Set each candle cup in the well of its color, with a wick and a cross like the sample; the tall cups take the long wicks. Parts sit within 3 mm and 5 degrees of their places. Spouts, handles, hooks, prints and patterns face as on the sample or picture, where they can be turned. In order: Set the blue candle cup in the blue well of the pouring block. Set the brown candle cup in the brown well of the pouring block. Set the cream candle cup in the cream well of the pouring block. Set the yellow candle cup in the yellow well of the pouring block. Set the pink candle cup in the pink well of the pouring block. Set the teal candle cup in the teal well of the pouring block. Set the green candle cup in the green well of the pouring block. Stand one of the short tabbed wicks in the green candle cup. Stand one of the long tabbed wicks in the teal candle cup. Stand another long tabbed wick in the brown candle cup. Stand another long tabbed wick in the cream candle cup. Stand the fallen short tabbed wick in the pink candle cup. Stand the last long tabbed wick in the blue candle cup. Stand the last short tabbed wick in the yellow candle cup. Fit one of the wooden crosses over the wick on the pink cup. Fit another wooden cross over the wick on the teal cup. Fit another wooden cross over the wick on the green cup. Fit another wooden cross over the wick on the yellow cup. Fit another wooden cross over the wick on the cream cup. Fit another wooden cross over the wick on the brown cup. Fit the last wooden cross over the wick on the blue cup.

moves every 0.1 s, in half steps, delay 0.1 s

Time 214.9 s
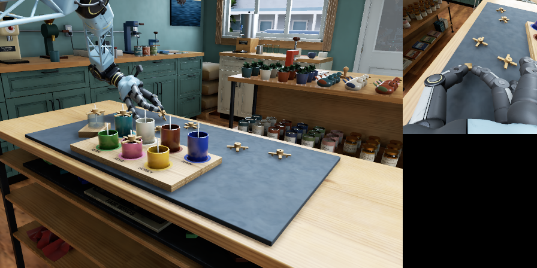C519 R458576547579553470466497406004t500485676i530611667m500512678r470611668e420478472

R494514501508500530500
R497514499510500529500
R497514499509500527500
R498508501505500518500
Rt500500501i500514489m500502502r500514489
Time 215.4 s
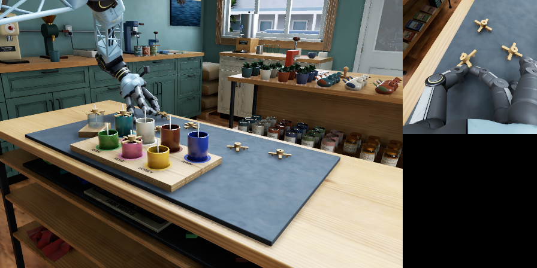C519 R456580547564572474467495406000t500487675i530611667m500509677r470611668e429473467

Rt500503501m500498502
Rt500504501
Rt500501499i500504497m500498499
Rt500504498i500497503m500494497r500497503
Rt500505498i500493506m500493497r500493506
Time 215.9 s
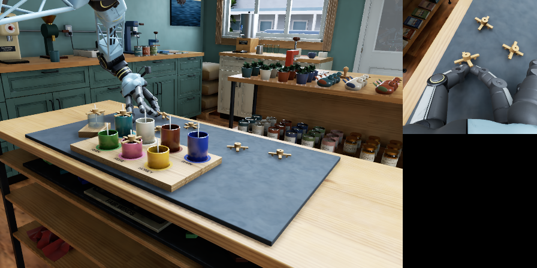C519 R456580547563573474467495406000t500488676i530625657m500509679r470624657e431473466

Ri500494505
Ri500496503r500496503
R500502500t500500499i500499500m500498499r500501500
R498506501t500490500i500503497m500510500r500504497
R496508500t500482500i500507495m500520500r500506495
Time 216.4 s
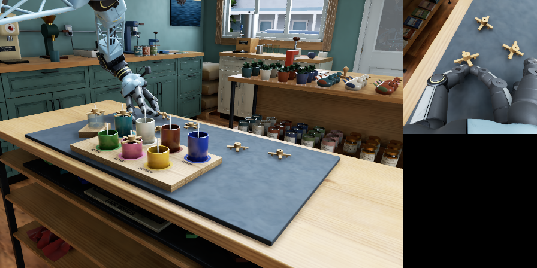C519 R456580547563573474467495406000t500488676i530617663m500509678r470619662e431473466

R494510501t500480500i500507495m500521500r500505496
R492508502t500485500m500515500
R489506504
R486502503501500502500r500502498
R483500503502500503500
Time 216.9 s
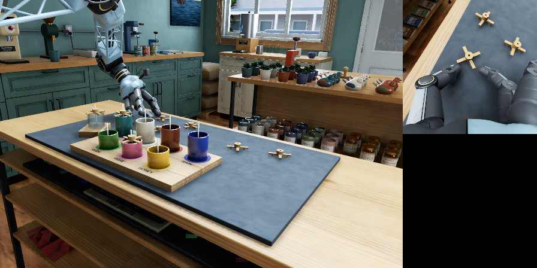C519 R454582548563573474467495406039t500468676i530624658m500530678r470623659e430475467

R483494503502500508500
R482490505502500512500
R487482505504500516500r500503497
R490476503506500519500
R497470499507500524500
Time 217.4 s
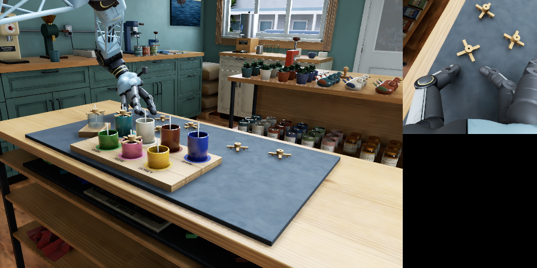C519 R450580549556579476468495406041t500467676i530623658m500531678r470623659e431473466

R501470497507500524500
R506472499506500522500
R506476499505500518500
R505486497502500512500
R503494498501500506500
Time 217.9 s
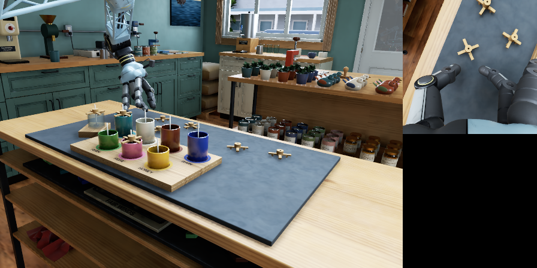C519 R450574549541589481469495405041t500467676i530623658m500531678r470622659e440466459

hold
hold
R503498498501502502500
R510496497501506506500
R519494496504510511500
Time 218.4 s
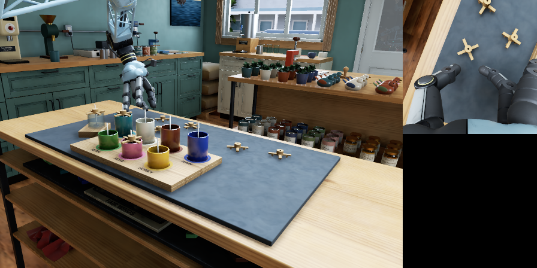C519 R451573549539590481468494405041t500467676i530623658m500531678r470622659e442466457

R527492494507514517500
R532488491510518522500
R536488491512520525500
R538490490515522526500
R540496489515522526500
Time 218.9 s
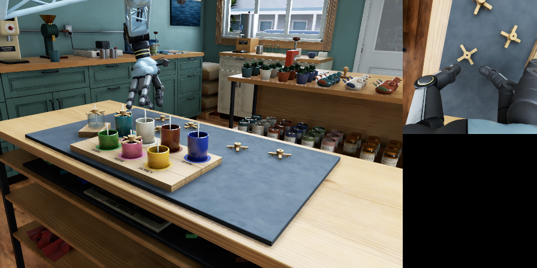C519 R458571547521597484456495411041t500467676i530623658m500531678r470622659e451466451

R535504489516520523500
R527514491515518522500
R517518493513516518500
R510518497511514515500
R505516497507508508500
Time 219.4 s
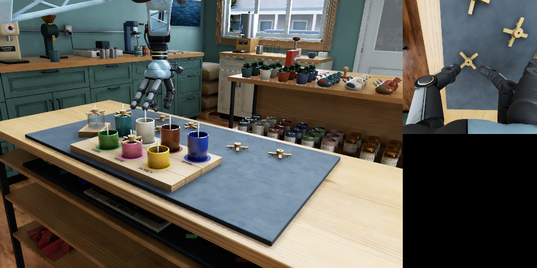C519 R464573546501600495442496419041t500467676i530623658m500531678r470622659e464469440

R502516499505504504500
R500508500
hold
hold
hold
hold
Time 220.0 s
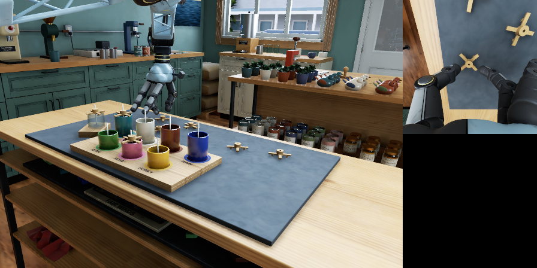C519 R465575545498600498440497420041t500467676i530623658m500531678r470622659e467471437

R502508499t500504500m500496500r500502498
R503516498498500501500t500507500m500493500
R503524498t500510500m500490500
R502526499t500511500m500488500
R500524500t500506500m500496500
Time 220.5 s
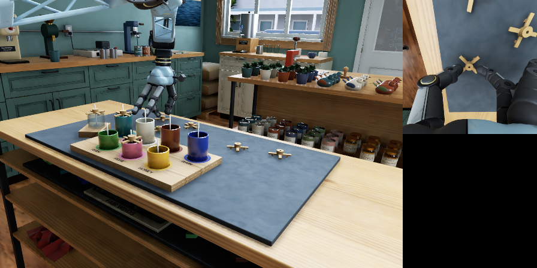C519 R465579545497600497440496420026t500474676i530623658m500523678r470621660e467473438

R500518500t500504499i500499500m500494498r500502498
Rt500506498i500495504m500490496r500497502
Ri500492507r500493505
Ri500493506r500492506
Ri500494504m500492498r500495503
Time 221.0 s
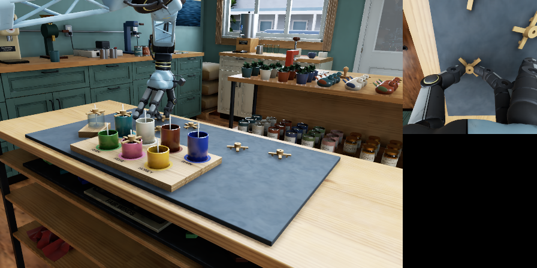C519 R465582545498600497440496420016t500479676i530615665m500518677r470613667e467475438

Ri500495504r500499501
Ri500497502r500501499
R500498500
R500488500
R499474498500502500500i500499501r500503498
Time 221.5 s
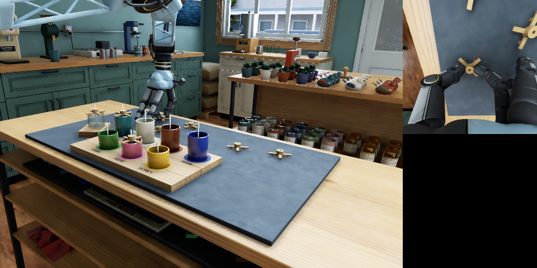C519 R465582545498600497440496420016t500479676i530608670m500518678r470605672e467475438

R499448494500508500500
R495426487500516500500
R489410469500520500500
R483408450500522500500
R476420429500524500500
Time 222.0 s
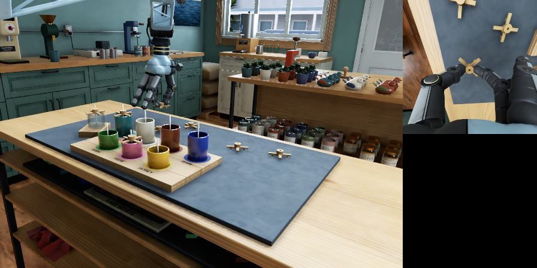C519 R464565541498600497431496428016t500479676i530606672m500518678r470605672e468464434

R470436414500524500500
R464456403498524501500
R463466397499522503500e512430420
R461476394499522503500e509436419
R460480392499524503500
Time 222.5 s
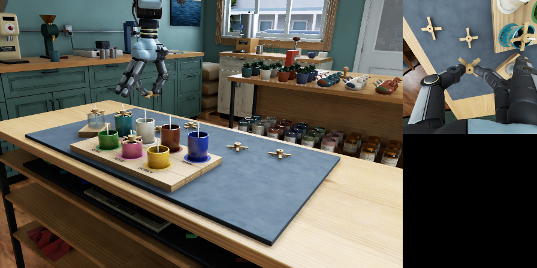C519 R455552519498600499418498443016t500479676i530606672m500518678r470605672e470442415

R460484392497524502500
R461484394497524502500
R461482394499524503500
R461482394499524503500
R460482392498524501500e473438423
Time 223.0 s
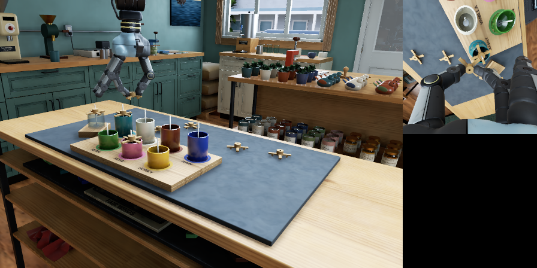C519 R445547492497600500407497462016t500479676i530606672m500518678r470605672e467424395

R461486394498522501500
R463498397498522501500
R466510407499520503500
R472528431499518503500
R483538454498514501500
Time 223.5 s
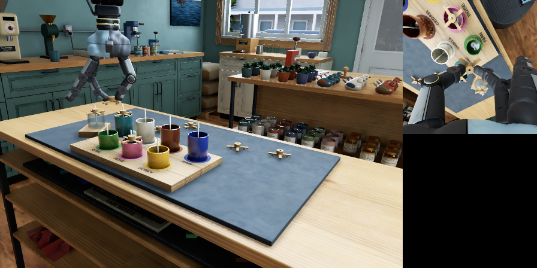C519 R435547467497600501402497481016t500479676i530606672m500518678r470605672e458409377

R493536479498510501500
R497524495
R499512498
R499504498
hold
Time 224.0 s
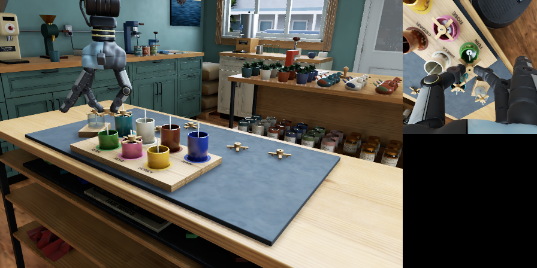C519 R434553462497600500401497487016t500479676i530606672m500518678r470605672e457408378

R500500500
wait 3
R500508496
R501518493500502500500
R502526492
R502530492500502500500
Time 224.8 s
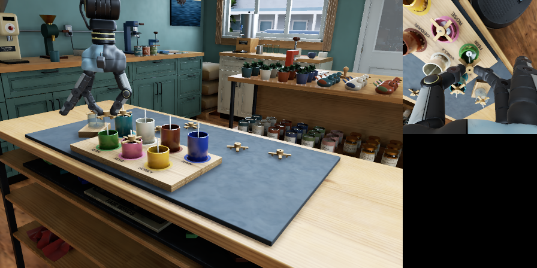C519 R434556462497600500401497487016t500479676i530606672m500518678r470605672e458409378

R500532496
R499532498
R500530500
R500528500
R500522500
